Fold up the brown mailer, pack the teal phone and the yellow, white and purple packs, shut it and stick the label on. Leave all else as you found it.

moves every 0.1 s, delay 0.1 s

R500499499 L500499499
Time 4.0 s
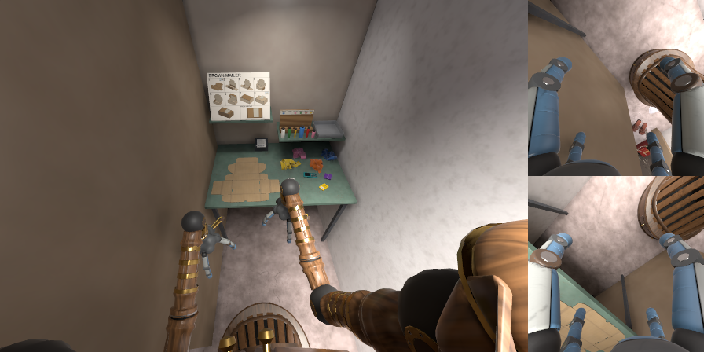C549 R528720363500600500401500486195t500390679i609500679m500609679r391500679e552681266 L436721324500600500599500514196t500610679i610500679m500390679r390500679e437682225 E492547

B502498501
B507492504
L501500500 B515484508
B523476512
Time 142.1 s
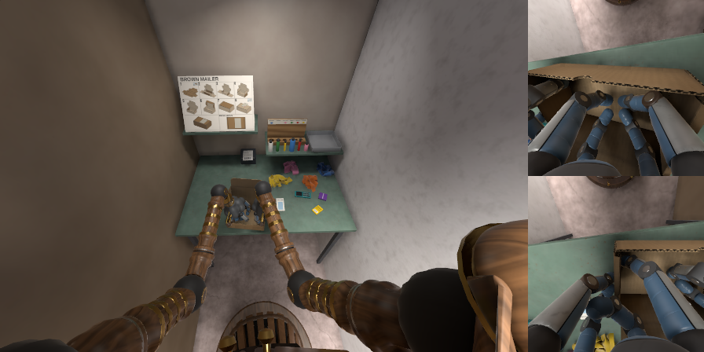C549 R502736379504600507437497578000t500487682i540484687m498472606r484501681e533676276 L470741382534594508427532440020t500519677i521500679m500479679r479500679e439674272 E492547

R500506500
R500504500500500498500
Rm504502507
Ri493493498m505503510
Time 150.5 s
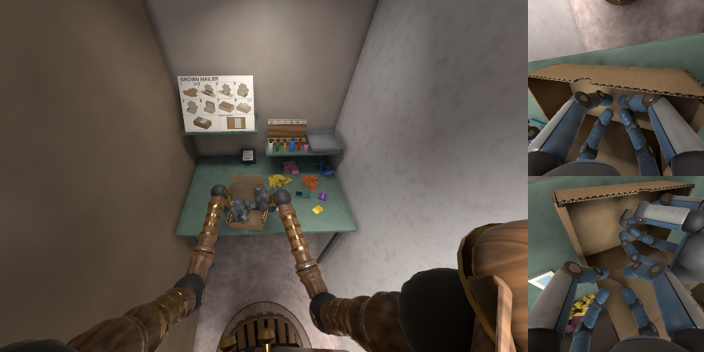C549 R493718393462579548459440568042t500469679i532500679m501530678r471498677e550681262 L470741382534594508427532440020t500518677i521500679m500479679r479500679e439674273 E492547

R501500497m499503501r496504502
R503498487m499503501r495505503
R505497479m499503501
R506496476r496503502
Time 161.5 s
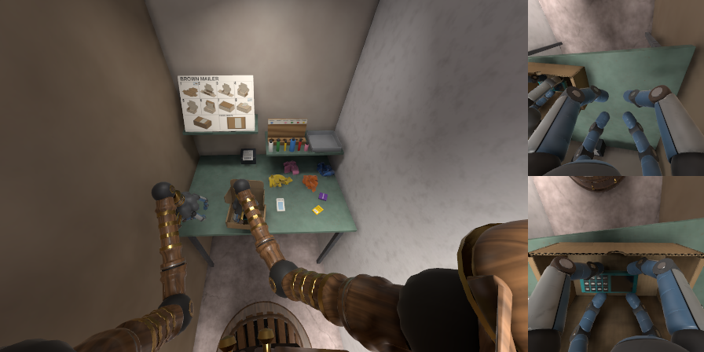C549 R475738380501600503436499576066t500457678i541499678m499543678r458501678e518668283 L414710370519595524428531438044t500532679i532500679m500469679r468500679e431678259 E492547

R501505499
hold
R502499499
hold
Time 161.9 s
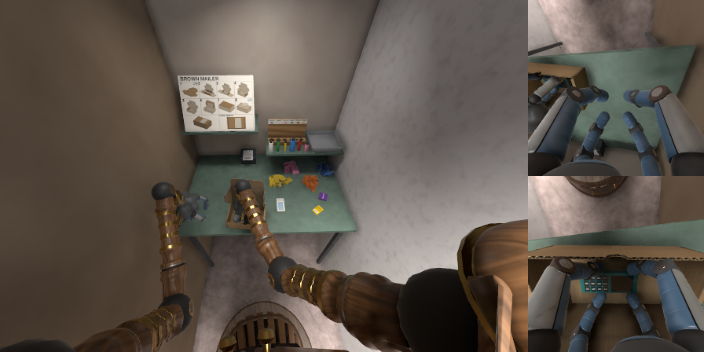C549 R475741380500600500436501576066t500457678i541499678m499543678r458501678e518668284 L415710370520595524428531438044t500532679i532500679m500469679r468500679e431678259 E492547

hold
R501499499
hold
R502498499
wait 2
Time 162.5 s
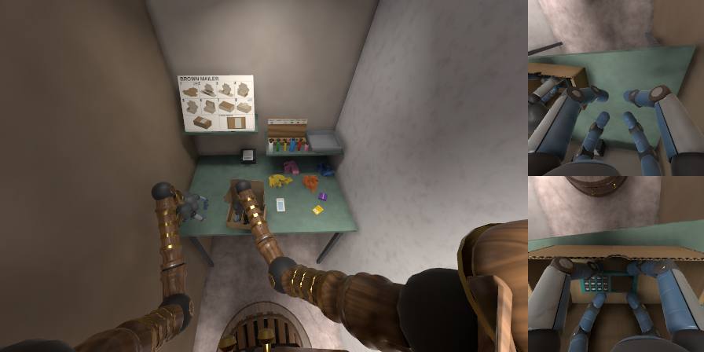C549 R476741380500600500436500576066t500457678i541499678m499543678r458501678e518668284 L414710370520595524428531438044t500532679i532500679m500469679r468500679e431678259 E492547

Ri489506496m507493498
hold
Rt500503499i495503498m504496499r505496499
Rt500499500i500499500m500499500r501500500
Ri501500500m500501500r499500500
Rt500499500i501501500
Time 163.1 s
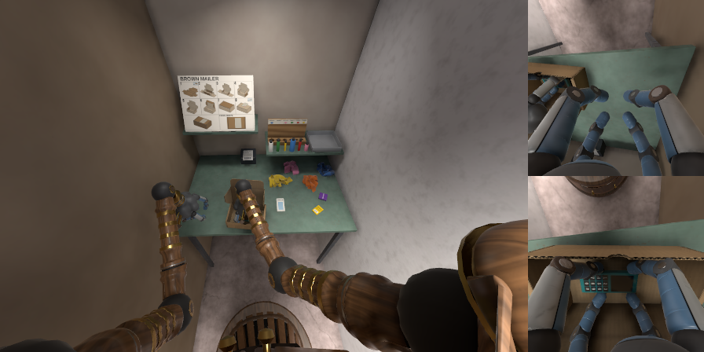C549 R476741380500600500436500576068t500456678i542498678m498543678r458502679e518668284 L414710370520595524428531438044t500532679i532500679m500469679r468500679e431678259 E492547

R501497499
R501492498502500500500
R501481498506500500500
R501467497510500499500
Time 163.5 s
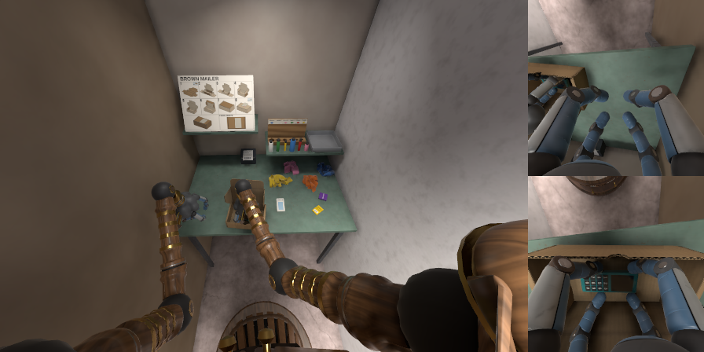C549 R476739379500600502435499576070t500455678i543499678m498545678r457501678e518668283 L415711370520595524428531438044t500532679i532500679m500469679r468500679e431678259 E492547

R501459492513500499500i502500500m501500500r498499500
R499458485513500499500i503500500m501501500r497499500
R499462475512500499500t500499500
R498467464510500499500t500499501m500502501
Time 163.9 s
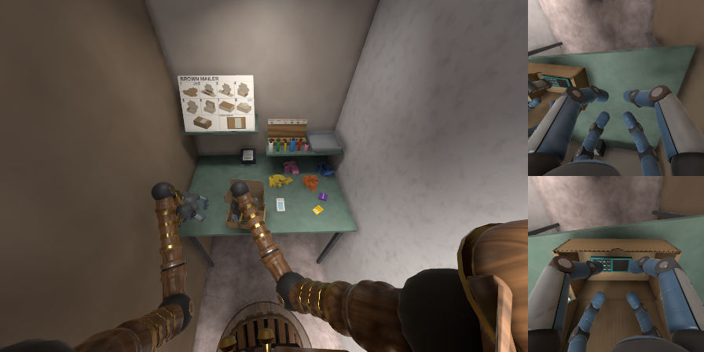C549 R475721376501598521435485575070t500455678i545500678m500545678r455500678e524674274 L414710370520595524428531438044t500532679i532500679m500469679r468500679e431678259 E492547

R499477467506500499500m500501501
R500490483
L501499500500500501500
R500500501500500500500
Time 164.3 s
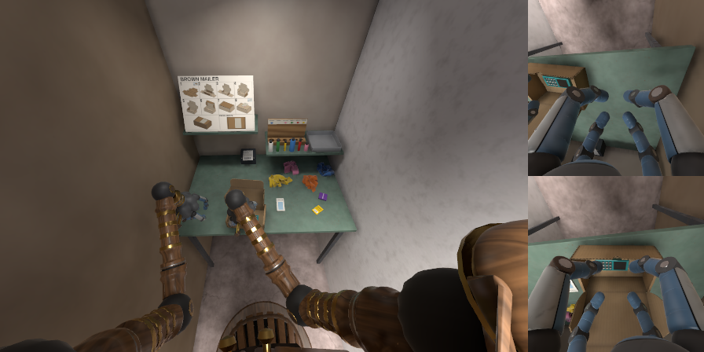C549 R474713366502596529435479573073t500454679i546500678m500546679r454500678e532678265 L414710371519595524428531438044t500532679i532500679m500469679r468500679e430678260 E492547

hold
hold
R524499495t500494500i506500501m500506500r494500501
R547500492t500490500i510500501m500510500r490500501
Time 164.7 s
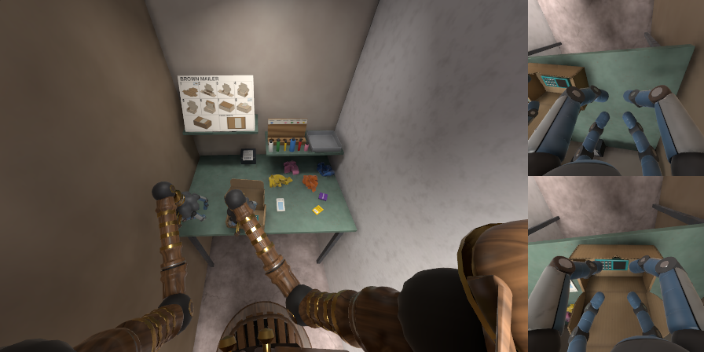C549 R475713366502596529435479573073t500454679i546500678m500546679r454500678e532678265 L415710370519595524428530438044t500532679i532500679m500469679r468500679e431678259 E492547

R556501491500499500500i509500500r491500500 L502499499
R555501491
R553501492500499500500
R552500492
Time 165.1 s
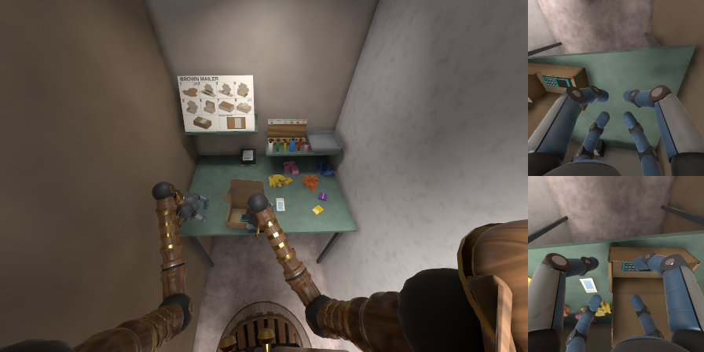C549 R498713362502596530434479572092t500444679i556500679m500556679r444500679e547681259 L414710370519595524428530438044t500532679i532500679m500469679r468500679e430678259 E492547

R553500492
R552501493499499499500
R552501498e524500490
R550501507500499500500e516500495
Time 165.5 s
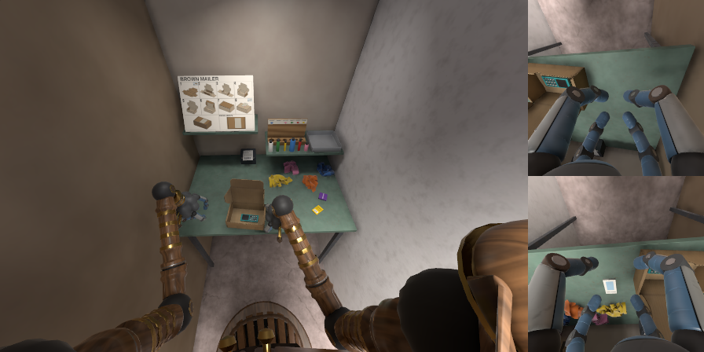C549 R522714359502596529433480571092t500444679i556500679m500556679r444500679e561682251 L414710371519595524428530438044t500532679i532500679m500469679r468500679e430678260 E492547

R541500522
R532500536
R517500546500499499500
R508500550
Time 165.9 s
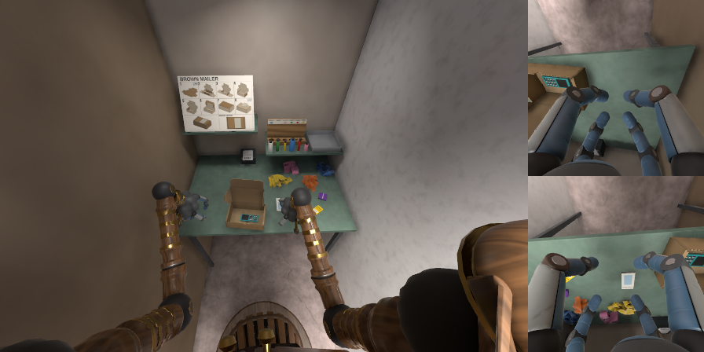C549 R538714371500596529432479570092t500444679i556500679m500556679r444500679e560682253 L414710371519595524428530438044t500532679i532500679m500469679r468500679e430678260 E492547

R504500552
R503499552501499499500
R504498551
R503498551
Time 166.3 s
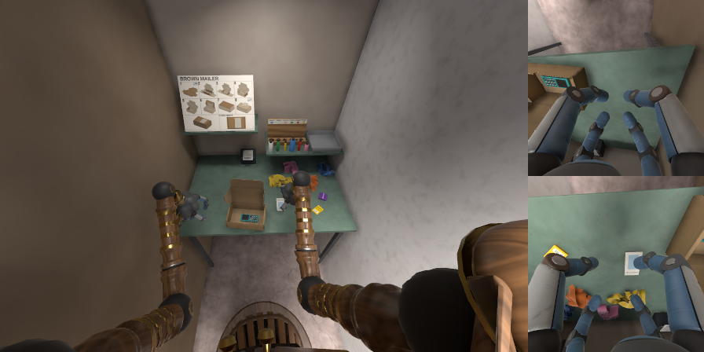C549 R541715394500596528430480569092t500444679i556500679m500556679r444500679e542678272 L414710370519595524428530438044t500532679i532500679m500469679r468500679e431678259 E492547

R499499551501499499500e472477547
R492499545e477477541
R478500516e487490514
R467503486500499500500e494504487
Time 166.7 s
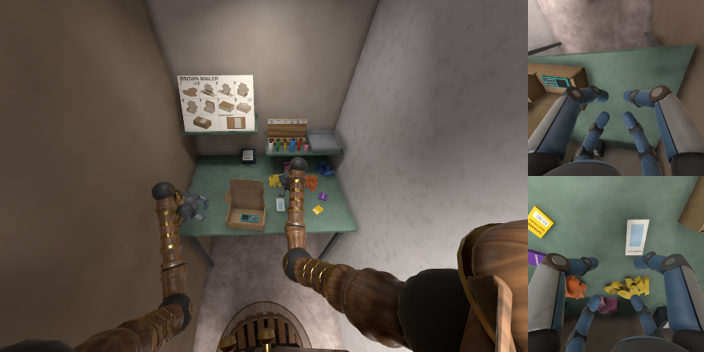C549 R539715414500596528430480568092t500444679i556500679m500556679r444500679e530669291 L414711370519595524428530438044t500532679i532500679m500469679r468500679e431678258 E492547

R469514474497499500500e496506485
R478526479493499500500
R489536490489500500500
R496538499487500500500
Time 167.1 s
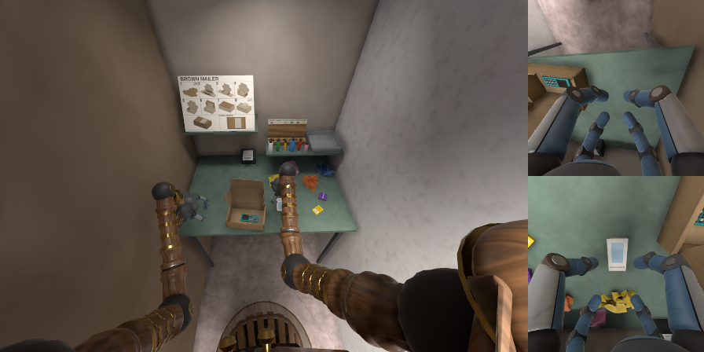C549 R527724406500598520429486569092t500444679i556500679m500556679r444500679e529671288 L414710370519595524428530438044t500532679i532500679m500469679r468500679e431678260 E492547

R499523501492500500500
R500505500
R501498498
hold
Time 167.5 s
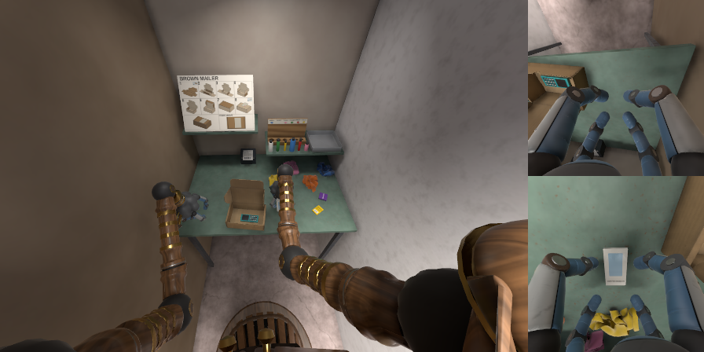C549 R527733405500599510429493570092t500444679i556500679m500556679r444500679e527667292 L414710370519595524428530438044t500532679i532500679m500469679r468500679e431678258 E492547

hold
hold
hold
hold
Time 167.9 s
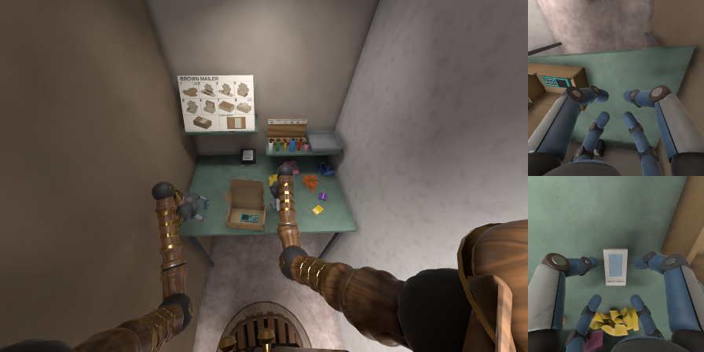C549 R527733405500599511429493570092t500444679i556500679m500556679r444500679e527667293 L414710370519595524428530438044t500532679i532500679m500469679r468500679e431678259 E492547

hold
R500499499
hold
hold
R501512500495500500500t500505500i495500500m500494500r505500500
